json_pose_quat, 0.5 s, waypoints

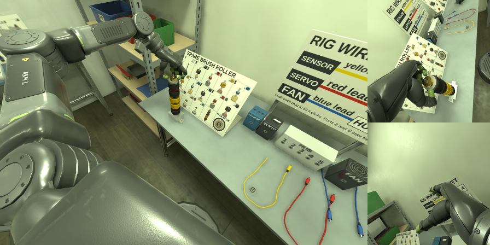R 410 -296 439, 46 89 0, 82 -42 39, 96, tips 15 -12 123, 21 106 124, 4 106 125, -13 107 122, -28 104 102. L 485 359 251, -1 0 -100, -46 89 1, 25, tips 17 -19 106, 16 -75 107, 7 -43 74, -10 -40 66, -21 -39 59. Base. Head 31 52. Camera 55 41 620, 53 32 -79, 52 -85 0
{"right": {"position": [0.410, -0.296, 0.439], "rotation": [0.239, -0.518, -0.483, -0.664], "gripper": 0.096, "thumb": [0.015, -0.012, 0.123], "index": [0.021, 0.106, 0.124], "middle": [0.004, 0.106, 0.125], "ring": [-0.013, 0.107, 0.122], "little": [-0.028, 0.104, 0.102]}, "left": {"position": [0.485, 0.359, 0.251], "rotation": [0.005, 0.234, -0.972, -0.003], "gripper": 0.025, "thumb": [0.017, -0.019, 0.106], "index": [0.016, -0.075, 0.107], "middle": [0.007, -0.043, 0.074], "ring": [-0.010, -0.040, 0.066], "little": [-0.021, -0.039, 0.059]}, "base": [0.000, 0.000, 0.000], "head": [0.549, 0.902]}

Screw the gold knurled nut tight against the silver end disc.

{"right": {"position": [0.411, -0.297, 0.438], "rotation": [0.239, -0.518, -0.482, -0.665]}, "left": {"position": [0.483, 0.358, 0.251], "rotation": [0.002, 0.617, -0.787, 0.000], "thumb": [0.016, -0.018, 0.106], "index": [0.016, -0.075, 0.108], "middle": [0.007, -0.044, 0.073], "ring": [-0.010, -0.040, 0.065], "little": [-0.021, -0.039, 0.060]}, "base": [-0.001, 0.000, -0.001], "head": [0.552, 0.901]}
